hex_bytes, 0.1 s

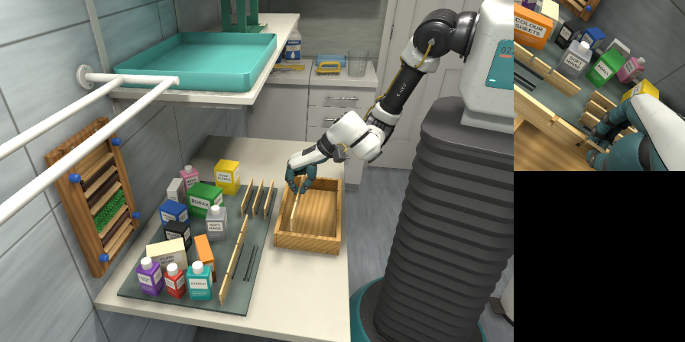R 107 565 792, -5 100 0, -98 -5 21, 0, tips 15 39 124, 23 54 125, 7 54 125, -10 42 56, -22 42 51. Base. Camera 696, -1 54 84, 100 2 0

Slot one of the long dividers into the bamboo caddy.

7847B983D7FE806800FFF800800800800800800800800800800800800800800800800800800
